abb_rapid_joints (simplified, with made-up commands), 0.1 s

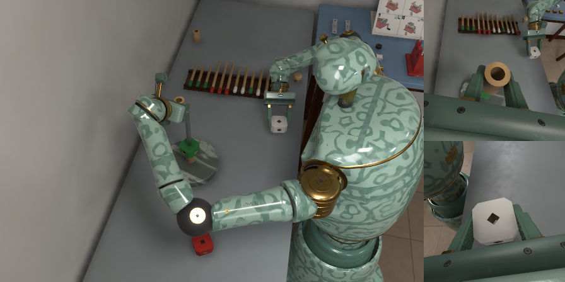R joints 57 69 -62 124 -85 77 -98, 343 -164 68, -33 71 -62, 91 42 0, 58. L joints 106 45 -64 86 -82 93 -72, 572 135 340, 1 -79 -61, -100 -2 0, 30. Torso joints 193. Base. Camera 88 863 1232, 29 -56 -77, -89 -45 -1
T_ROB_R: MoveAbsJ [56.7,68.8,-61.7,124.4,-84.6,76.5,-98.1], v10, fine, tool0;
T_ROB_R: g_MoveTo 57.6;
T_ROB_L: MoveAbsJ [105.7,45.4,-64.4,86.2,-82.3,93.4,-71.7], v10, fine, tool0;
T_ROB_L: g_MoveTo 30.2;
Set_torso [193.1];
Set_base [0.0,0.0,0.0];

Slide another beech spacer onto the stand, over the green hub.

T_ROB_R: MoveAbsJ [56.7,68.8,-61.7,124.4,-84.6,76.5,-98.0], v10, fine, tool0;
T_ROB_R: g_MoveTo 47.6;
T_ROB_L: MoveAbsJ [105.0,42.6,-64.3,87.5,-83.2,89.8,-67.2], v200, fine, tool0;
T_ROB_L: g_MoveTo 0.0;
Set_base [-0.1,0.0,0.0];
